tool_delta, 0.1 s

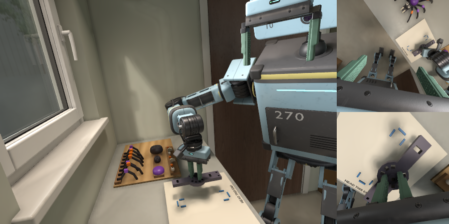R 57 431 596, 0 100 0, -86 0 51, 21. L 233 18 406, 0 100 0, -74 0 68, 110. Base. Camera 1290, -3 27 96, 99 12 0

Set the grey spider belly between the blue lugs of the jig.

R519469526501501501492 L500500500
